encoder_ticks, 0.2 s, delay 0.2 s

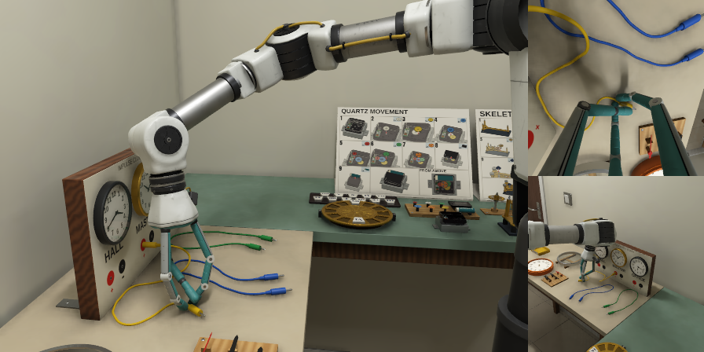R joints 83 30 -112 69 -76 65 78, 562 -100 12, -13 12 -98, -72 67 17, 16, tips 0 28 181, 7 2 199, -8 2 199. Torso joints 458. Camera 405 567 433, 3 -96 -27, -100 -3 0
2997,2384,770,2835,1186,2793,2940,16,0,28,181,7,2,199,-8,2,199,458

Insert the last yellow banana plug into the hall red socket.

2996,2384,770,2834,1186,2792,2939,29,0,28,181,-18,-4,189,19,-2,189,458
